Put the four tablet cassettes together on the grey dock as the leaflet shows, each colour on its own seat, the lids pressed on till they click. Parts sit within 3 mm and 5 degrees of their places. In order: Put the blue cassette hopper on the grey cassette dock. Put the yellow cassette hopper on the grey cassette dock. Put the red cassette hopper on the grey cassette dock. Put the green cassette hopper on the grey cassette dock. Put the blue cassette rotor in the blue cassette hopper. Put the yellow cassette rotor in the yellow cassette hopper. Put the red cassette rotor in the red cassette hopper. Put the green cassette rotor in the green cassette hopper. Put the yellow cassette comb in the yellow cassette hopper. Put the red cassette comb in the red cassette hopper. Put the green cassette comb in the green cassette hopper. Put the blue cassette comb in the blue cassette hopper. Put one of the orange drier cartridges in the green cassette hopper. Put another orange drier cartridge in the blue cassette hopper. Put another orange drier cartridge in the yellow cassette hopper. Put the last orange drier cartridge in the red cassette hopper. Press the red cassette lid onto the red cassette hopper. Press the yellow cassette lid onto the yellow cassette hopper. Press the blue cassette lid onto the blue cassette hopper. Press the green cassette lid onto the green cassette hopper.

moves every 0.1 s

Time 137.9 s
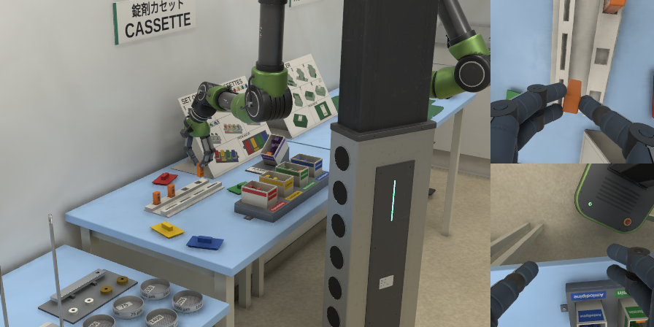C520 R599669762499600499446499416068t500457645i512542647m488542647e657592698 L463681760506600495416508554012t500514645i512486647m488484646e517609678

L573481515500500499500
L573483516
L574486516
L574488516
L575489516
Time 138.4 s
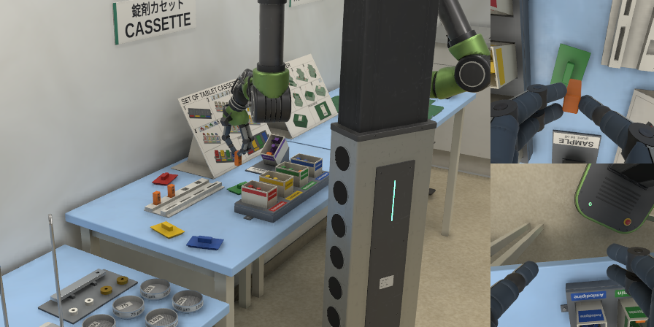C520 R599669762499600499446499416068t500457645i512542647m488542647e657592698 L494674766506600495416508554012t500514645i512486647m488484646e517609675

L576490516
L576491516
L576493517
L576494517
L576496517
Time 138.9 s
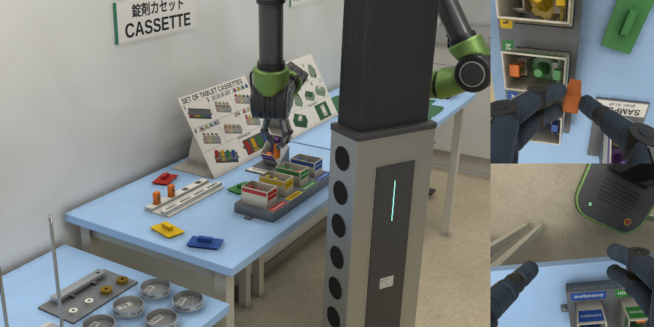C520 R599669762499600499446499416068t500457645i512542647m488542647e657592698 L528670774506600495416507554012t500514645i512486647m488484646e518609684

L574498516
L568501514
L558503512
L541506508500499499500
L526508504
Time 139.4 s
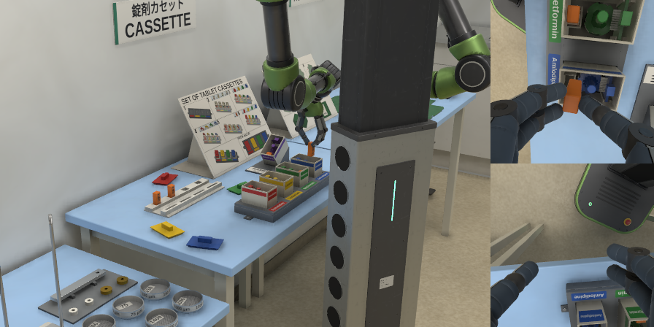C520 R599669762499600499446499416068t500457645i512542647m488542647e657592698 L556670780506600495416508554012t500514645i512486647m488484646e527606697

L512506501
hold
hold
hold
L498502499500497499500
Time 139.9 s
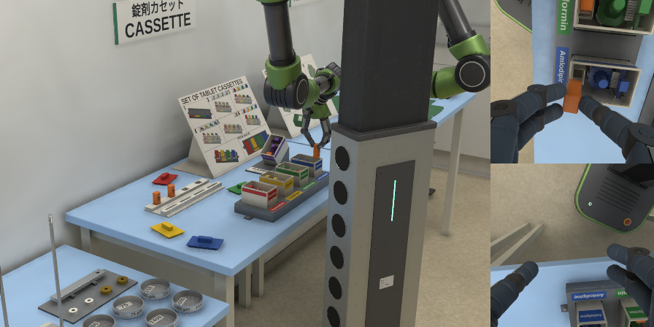C520 R599669762499600499446499416068t500457645i512542647m488542647e657592698 L559672781507600495416508553012t500514645i512486647m488484646e528606699

L497505499499493499500
L497513499
L498521500
L499523499
L499521499
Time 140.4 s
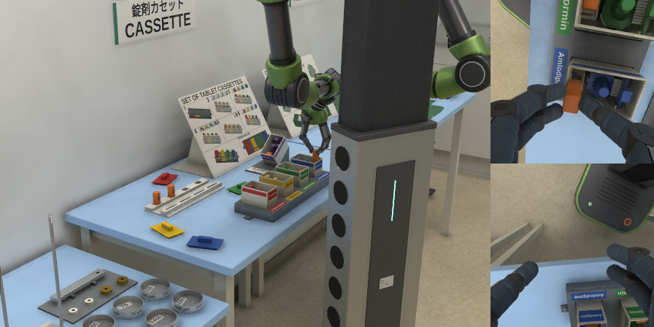C520 R599669762499600499446499416068t500457645i512542647m488542647e657592698 L558678781508600495413510548012t500514645i512486647m488484646e529605700

L499516499
L499512499
L500507499
hold
hold
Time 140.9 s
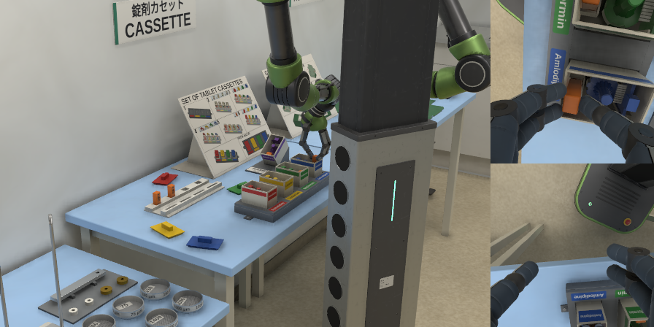C520 R599669762499600499446499416068t500457645i512542647m488542647e657592698 L558682781508600495413509548012t500514645i512486647m488484646e529605701

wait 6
L499500499t500496499m500503499
L499499499t500499500i500502500m500501500
Lt500501500i500499500m500499500
L500497499t500502500i500498500m500498500
L501489498t500503500i500497500m500497500
L503481497t500504500i500496500m500496500
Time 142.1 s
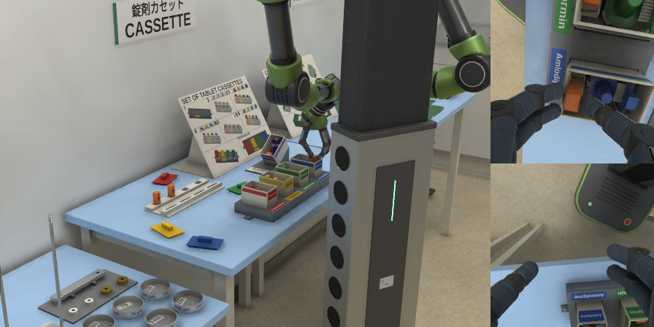C520 R599669762499600499446499416068t500457645i512542647m488542647e657592698 L559681781508600495413510548017t500517645i512483647m488482646e529605701

L511482493t500507500i500493500m500495500
L517490489
L516500490
L509508494t500502500
L503516498
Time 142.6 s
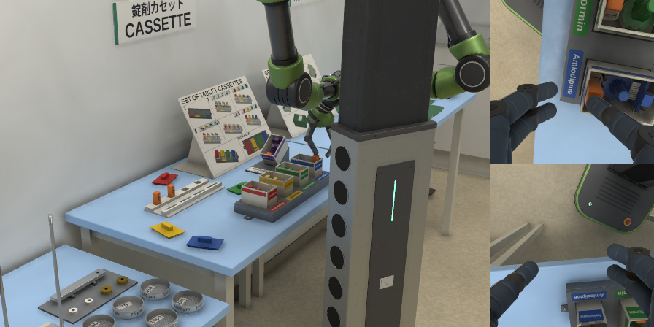C520 R599669762499600499446499416068t500457645i512542647m488542647e657592698 L564678778508600495413509548028t500523645i512477647m488477646e530605700

L500523499
L499530498t500502501
L500533497
L500528497t500504502
hold
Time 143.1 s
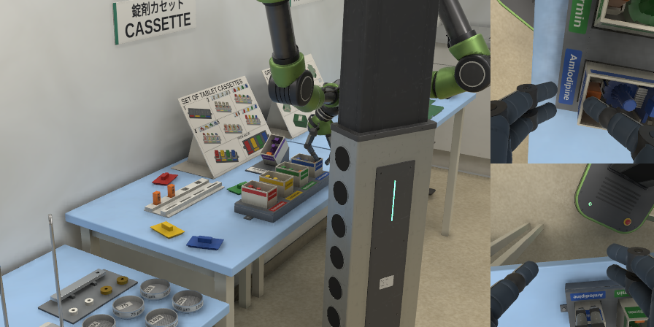C520 R599669762499600500446499416068t500457645i512542647m488542647e657592698 L564685779507600497413507548024t500519642i512477647m488477646e532604702

L500516496t500507504
Lt500510505
Lt500511506
Lt500512506
Lt500514506
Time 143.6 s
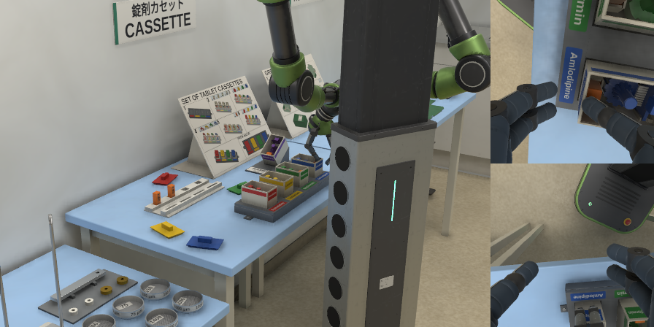C520 R599669762499600500446499416068t500457645i512542647m488542647e657592698 L564685779506600497413507548024t500518643i512477647m488477646e532604702

Lt500515506
L496506495t500519506i500497500m500497500
L492489496499500499500t500521506
L481475495500500500500t500521505m500497500
L470465493t500517502
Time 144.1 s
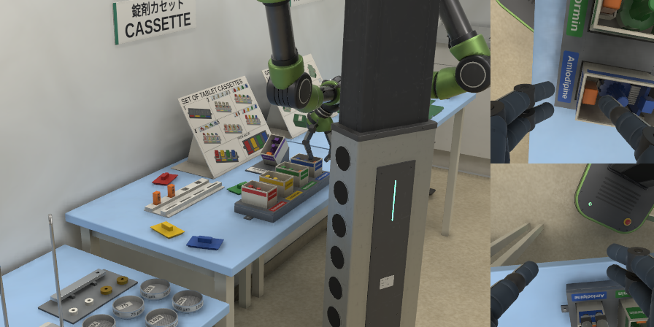C520 R600670762499600499446499416068t500457645i512542647m488542647e657592698 L561680778506600497413507548047t500538649i512474647m488474647e530606700

L456465488t500497498
L442473481t500489497
L431482478t500488497
L425489476499501500500
L423495476
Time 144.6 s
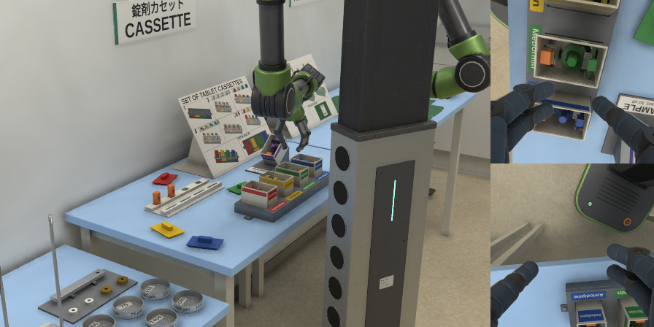C520 R599669762499600499446499416068t500457645i512542647m488542647e657592698 L535671771507600497413508548037t500528646i512474647m488474647e519609684

L423499476
L423502476t500499500
L424504476
L423506476
L424508476
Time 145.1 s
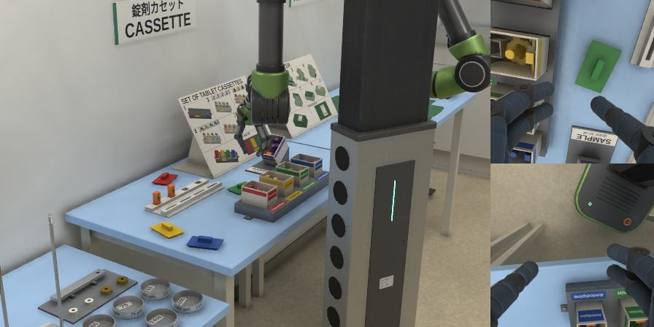C520 R599669762499600499446499416068t500457645i512542647m488542647e657592698 L506672762508600496413509549036t500527646i512474647m488474647e517609669

L423510476
L424512477
L424513477
L424515477500500500500
L424516477
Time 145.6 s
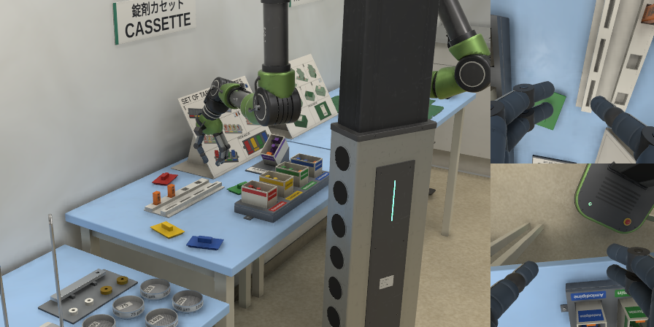C520 R599669762499600499446499416068t500457645i512542647m488542647e657592698 L471677751508600496413509549036t500527646i512474647m488474647e521608668

L424519477
L429520479
L436522481
L450521485
L466519490
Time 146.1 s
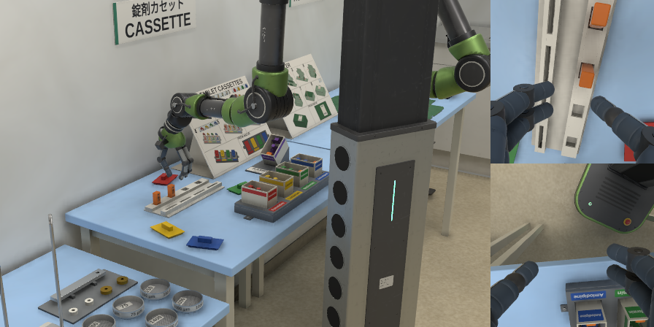C520 R599669762499600499446499416068t500457645i512542647m488542647e657592698 L444686743509600496413509549036t500527646i512474647m488474647e516609678

L482513495
L493507497499500501500
hold
hold
hold
L500500500
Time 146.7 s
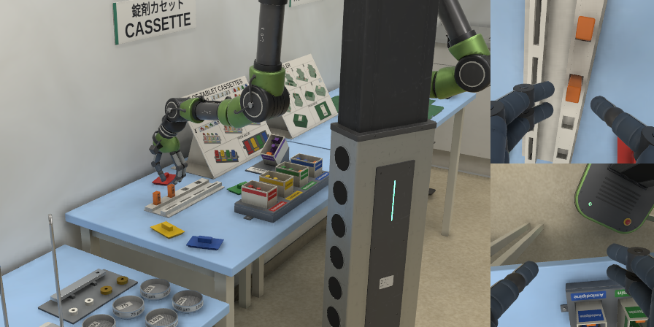C520 R599669762499600499446499416068t500457645i512542647m488542647e657592698 L441688742508600495413509549036t500527646i512474647m488474647e514609680

L500501500t500495500i500505500m500504500
L500506500i500506500m500505500
L501511500t500495500i500506500m500505500
L501514500501499501500t500495500i500506500m500505500
L501514500t500495500i500506500m500505500
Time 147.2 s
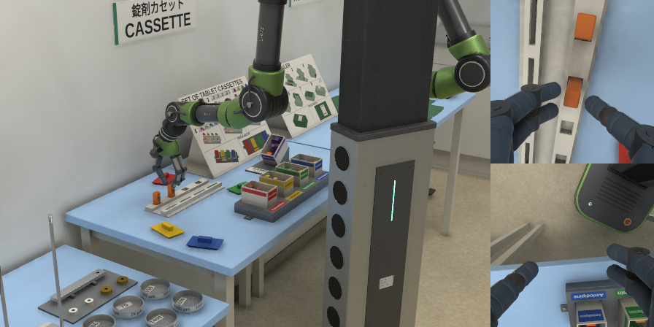C520 R599669762499600499446499416068t500457645i512542647m488542647e657592698 L441692742507600496413509548023t500520646i512481647m488480647e513609681

Lt500495500i500506500m500505500
L500504500500500500500t500494500i500506500m500505500
Lt500495500i500506500m500505500
Lt500497500i500506500m500505500
L500497499t500497499i500503499m500502500
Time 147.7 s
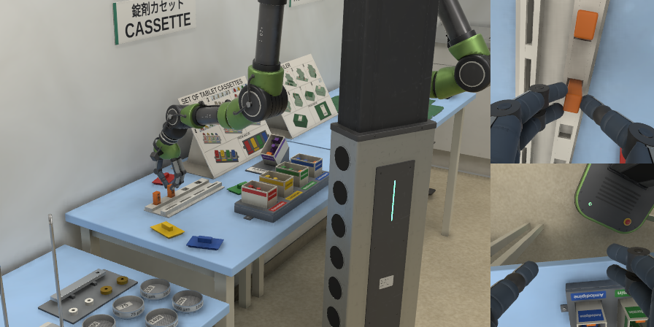C520 R599669762499600499446499416068t500457645i512542647m488542647e657592698 L441694742507600496413508548013t500516646i512487648m488485647e513609681

L501494499t500494497i500505497m500503498
L501486499t500493497m500503498
L504479499t500492497i500506498m500505498
L514470499t500493498
L529465498
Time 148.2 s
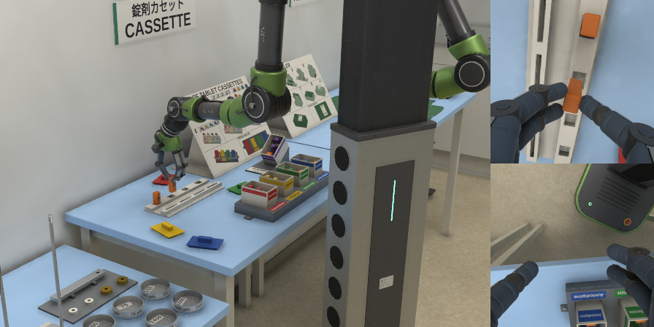C520 R599669762499600499446499416068t500457645i512542647m488542647e657592698 L443686742507600496413508548012t500515645i512487647m488485647e515609679

L546464498
L559468497
L567474497
L570479496
L572483496
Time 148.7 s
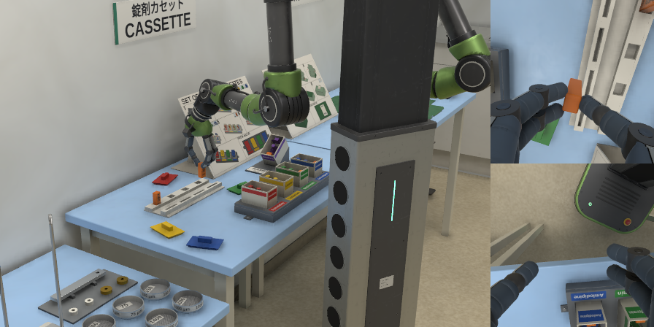C520 R599669762499600499446499416068t500457645i512542647m488542647e657592698 L469674741507600496413508548012t500515646i512487647m488485647e526608665

L572487496
L573489497
L573491497
L574493497
L573495497
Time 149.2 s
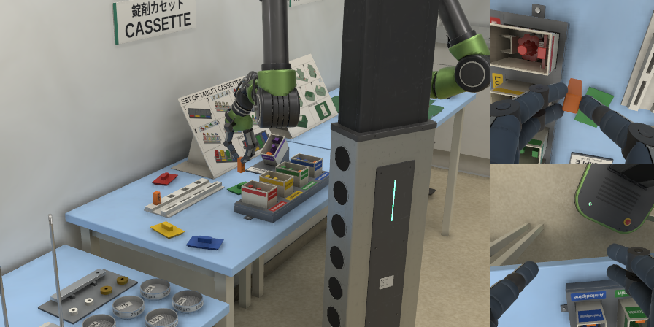C520 R599669762499600499446499416068t500457645i512542647m488542647e657592698 L497670740506600496413507548012t500515646i512487647m488485647e521605649

L573498497
L572500497
L565503497
L556506498
L540508498
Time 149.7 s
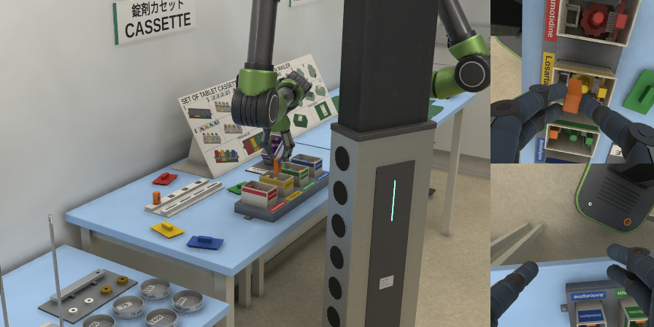C520 R599669762499600499446499416068t500457645i512542647m488542647e657592698 L525670739506600496413507548012t500515646i512487647m488485647e507605652

L526509499
L513507499
L505504500500499499500
hold
L500500500
